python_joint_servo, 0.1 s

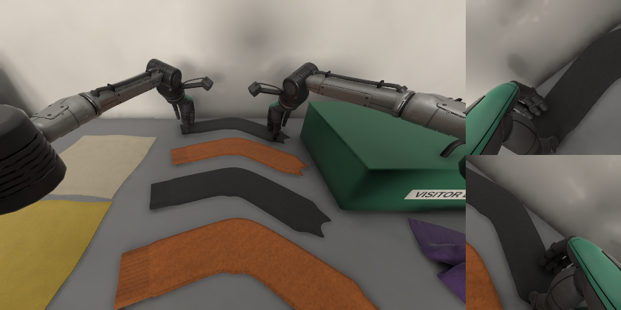R joints 119 24 -100 59 77 -58 40, 777 -138 18, -1 1 -100, 100 1 -1, 44, tips 15 18 124, 21 76 126, 4 76 126, -12 77 122, -28 79 109. L joints 114 13 -93 35 77 -58 26, 820 156 23, 1 2 -100, -100 0 -1, 44, tips 15 -18 124, 21 -76 125, 4 -77 125, -12 -77 121, -28 -79 109. Torso joints 92. Base. Head 0 17. Camera 250 0 324, 79 0 -61, 0 -100 0
right.servo_j([2.070, 0.421, -1.748, 1.027, 1.353, -1.016, 0.704])
right.gripper.move(0.044)
right.move_thumb(0.015, 0.018, 0.124)
right.move_index(0.021, 0.076, 0.126)
right.move_middle(0.004, 0.076, 0.126)
right.move_ring(-0.012, 0.077, 0.122)
right.move_little(-0.028, 0.079, 0.109)
left.servo_j([1.997, 0.234, -1.621, 0.613, 1.348, -1.015, 0.453])
left.gripper.move(0.044)
left.move_thumb(0.015, -0.018, 0.124)
left.move_index(0.021, -0.076, 0.125)
left.move_middle(0.004, -0.077, 0.125)
left.move_ring(-0.012, -0.077, 0.121)
left.move_little(-0.028, -0.079, 0.109)
torso.move(0.092)
base.move(0.000, 0.000, 0.000)
head.move(-0.001, 0.300)

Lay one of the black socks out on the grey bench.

right.servo_j([2.069, 0.422, -1.749, 1.030, 1.350, -1.015, 0.707])
right.move_thumb(0.015, 0.017, 0.125)
right.move_index(0.021, 0.077, 0.126)
left.servo_j([1.994, 0.230, -1.621, 0.605, 1.347, -1.012, 0.451])
left.move_ring(-0.012, -0.076, 0.121)
left.move_little(-0.028, -0.078, 0.109)
